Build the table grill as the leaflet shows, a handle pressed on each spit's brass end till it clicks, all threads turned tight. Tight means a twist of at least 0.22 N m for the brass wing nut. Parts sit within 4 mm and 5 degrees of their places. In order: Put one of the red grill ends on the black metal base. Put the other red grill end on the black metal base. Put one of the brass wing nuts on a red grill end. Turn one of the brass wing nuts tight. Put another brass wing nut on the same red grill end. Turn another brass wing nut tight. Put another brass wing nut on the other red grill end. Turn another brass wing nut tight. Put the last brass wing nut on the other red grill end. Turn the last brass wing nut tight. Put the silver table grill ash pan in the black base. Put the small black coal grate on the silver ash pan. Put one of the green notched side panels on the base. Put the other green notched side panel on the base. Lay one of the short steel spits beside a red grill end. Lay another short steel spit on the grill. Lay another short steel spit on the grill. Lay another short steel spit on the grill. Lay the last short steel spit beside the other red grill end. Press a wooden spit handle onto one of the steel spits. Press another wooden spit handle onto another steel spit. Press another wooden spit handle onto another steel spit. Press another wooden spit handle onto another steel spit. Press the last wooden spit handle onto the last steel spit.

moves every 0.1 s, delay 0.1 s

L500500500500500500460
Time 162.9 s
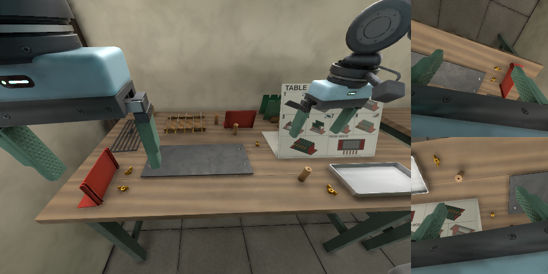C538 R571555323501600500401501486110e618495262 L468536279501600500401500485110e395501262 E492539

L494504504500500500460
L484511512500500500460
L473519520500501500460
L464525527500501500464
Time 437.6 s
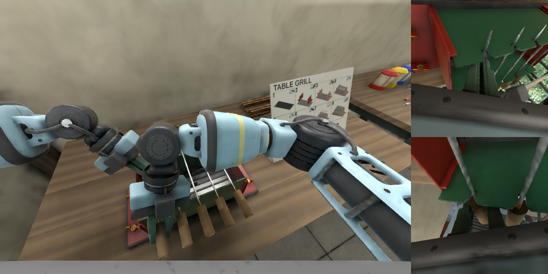C546 R473593262492583444587533536021e555556300 L463590299559579484579447531004e366540264 E500547

R497500508
hold
hold
hold
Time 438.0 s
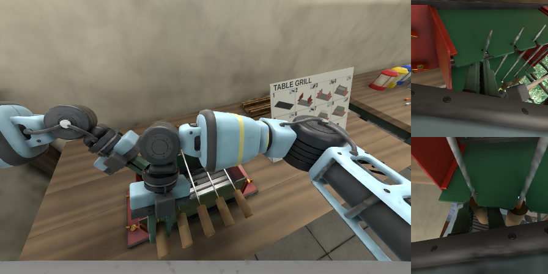C546 R473594263492583444587533536021e555556300 L463590299559579485579447531004e366540263 E500547

R498500505 L503502495
R499500503e501495501 L502502498
R499500501 L501501499
R500500500 L500501500
L500501501
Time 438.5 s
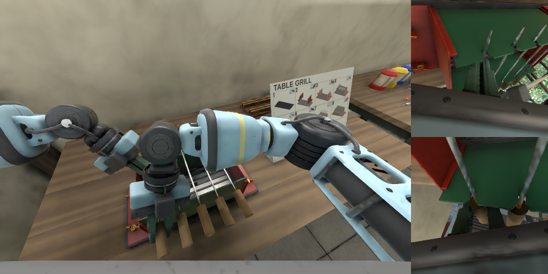C546 R473593263491583445588533535021e555555300 L463590299559579484579447531004e366540264 E500547

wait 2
R501500499 L501501499
R501501498 L501501498
L501501498
R500500500500499500511 L501501499499501500510
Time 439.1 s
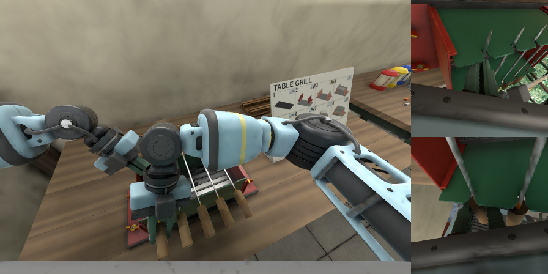C546 R473593262491583445588533535021e556555300 L463590298559579484579447531004e366540264 E500547

hold
hold
hold
hold
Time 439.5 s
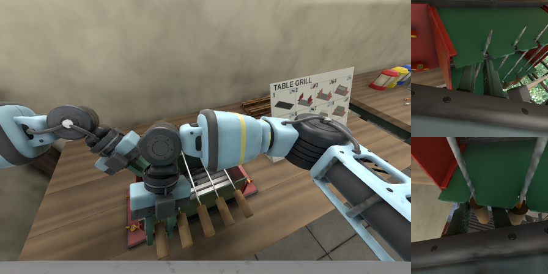C546 R473593262491583445587533536032e555555300 L463590298559579483579447531014e367541264 E500547

hold
hold
R501491506 L495493501
R502481512 L490486502
R502479513 L488485503
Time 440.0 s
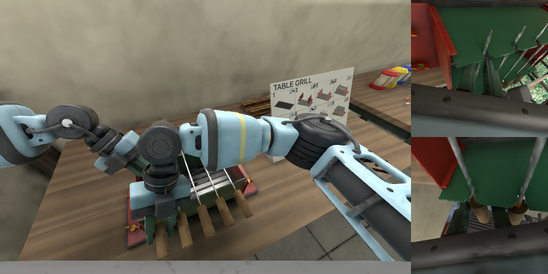C546 R474591264491583445587533536032e556552300 L462588298559579483579447531014e366540263 E500547

R502483511 L490488503
R501490507 L495493502
hold
L500500500
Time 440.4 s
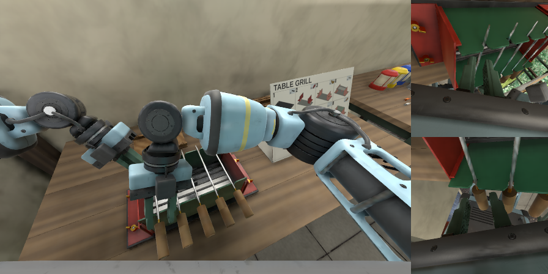C546 R474585268491583445587533536032e556550300 L459584300559579483579447531014e365539261 E500547

hold
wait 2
R506491502 L500486500e498493498
R514482506e513488502 L500470500e500486498
R527482511 L500456500
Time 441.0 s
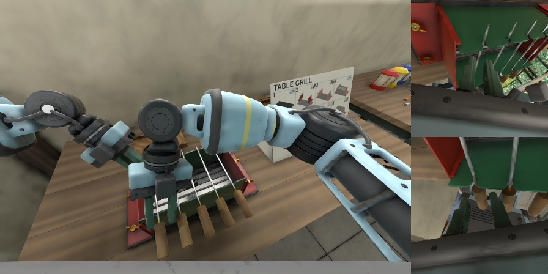C546 R476582268491583445587533536032e559547300 L458579299559579483579447531014e365535260 E500547

R538487516 L501450500
R546495519500500500500 L501458500500500500500
R549499520e546500494 L501470500
R546503518e543501492 L500485500
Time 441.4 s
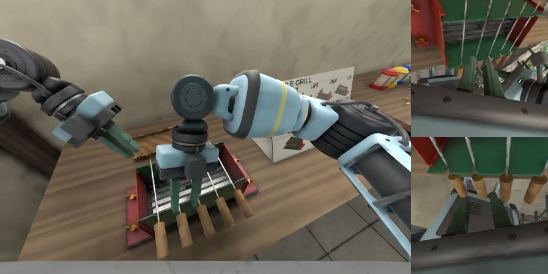C546 R493577276491583445587533536032e576547299 L458561299559579483579447531014e366530261 E500547

R540507516e536504491
R528512511e524506493
R516512507
R507509503
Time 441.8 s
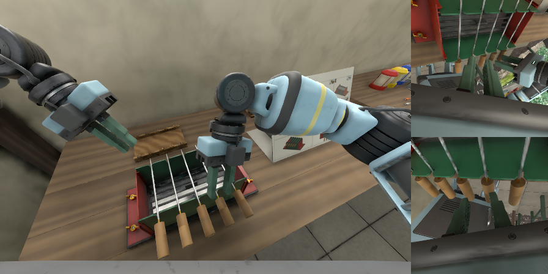C546 R508581282491583445587533536032e588549296 L458559299559579483579447531014e366530261 E500547

hold
hold
hold
hold
R503490500500500500518
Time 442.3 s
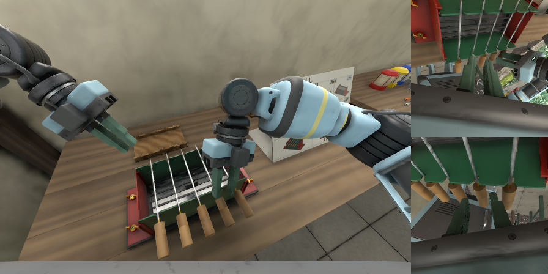C546 R509583282491583445587533536032e589550296 L458559299559579483579447531014e366530261 E500547

R508478500
R512466500
R515459500e510478497
R515458500e511476496
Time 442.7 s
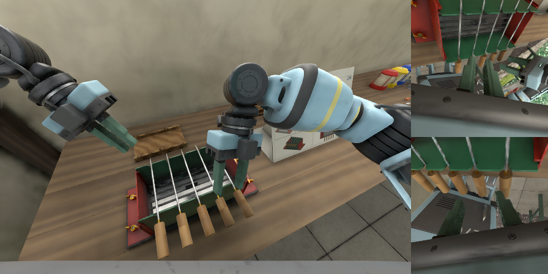C546 R513572282491583445587533536050e592543295 L458559299559579483579447531014e366530261 E500547

R514461500e509479496 L500500500
R511470499e506485497
R507479499
R504489500
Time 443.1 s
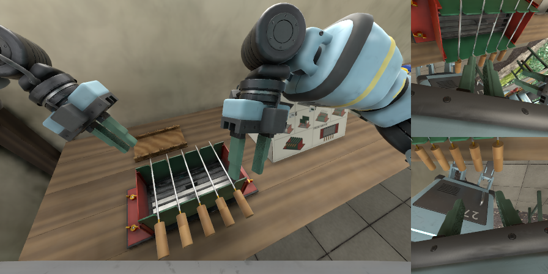C546 R518557282491583445587533536050e594536294 L458559299559579483579447531014e366530261 E500547

hold
hold
hold
hold
